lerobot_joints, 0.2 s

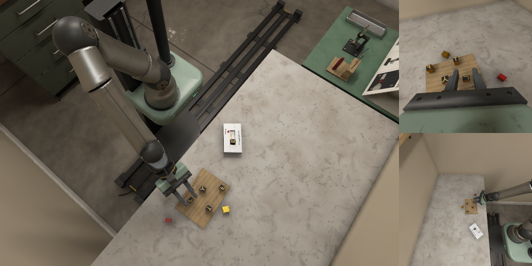R joints 113 26 74 135 -45 -9 -174, 440 -284 926, 78 -14 -61, -17 -98 0, 32. Torso joints 416. Camera 518 -323 1790, -22 27 -94, 78 62 0
{"j1.pos": 112.5, "j2.pos": 26.2, "j3.pos": 73.7, "j4.pos": 135.1, "j5.pos": -45.1, "j6.pos": -8.6, "j7.pos": -173.6, "grip.pos": 29, "t1.pos": 415.6}

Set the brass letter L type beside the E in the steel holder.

{"j1.pos": 110.9, "j2.pos": 25.5, "j3.pos": 71.2, "j4.pos": 135.4, "j5.pos": -48.1, "j6.pos": -10.6, "j7.pos": -170.8, "grip.pos": 29, "t1.pos": 415.6}
